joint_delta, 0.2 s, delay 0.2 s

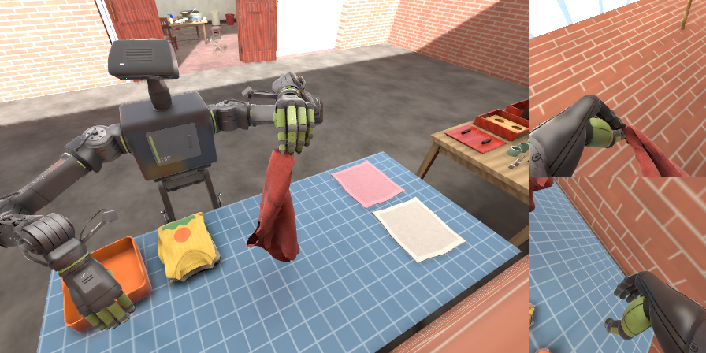R joints 74 54 -57 103 72 -76 21, 531 -229 1005, 0 1 -100, 91 41 0, 45, tips 15 17 124, 21 77 126, 4 77 125, -13 77 121, -28 79 109. L joints 96 61 -54 112 64 -47 36, 530 190 1316, 72 -35 -60, -53 27 -80, 0, tips 14 -38 126, 21 -52 126, 4 -53 126, -12 -47 122, -27 -49 109. Torso joints 382. Base. Camera 872 -21 1607, -66 32 -68, 43 90 0

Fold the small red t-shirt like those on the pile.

R500500500500500500500499t500500500i500500500m500500500r500500500l500500500 L517511531457589537418501t505463482i498521491m501510495r500500500l500500500
